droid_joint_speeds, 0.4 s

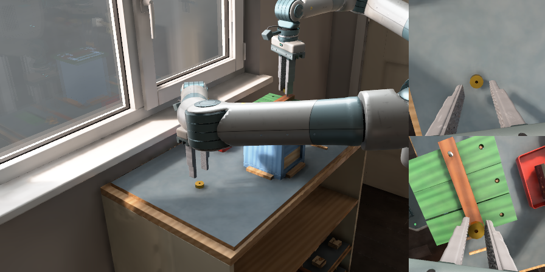R joints 105 37 -95 111 -77 90 -164, 552 -157 275, 0 0 -100, 84 -54 0, 28. L joints 85 27 -96 80 -93 81 -132, 692 161 82, 0 0 -100, -10 -100 0, 47. Torso joints 699. Base. Camera -33 1121 816, 52 -72 -45, -82 -57 -4

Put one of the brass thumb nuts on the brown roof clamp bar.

[-0.01, 0.00, -0.02, 0.00, -0.01, -0.02, 0.00, 0.86, 0.00, 0.00, 0.00, 0.00, 0.00, 0.00, 0.00, 0.63, 0.000, 0.000, 0.000, 0.000]
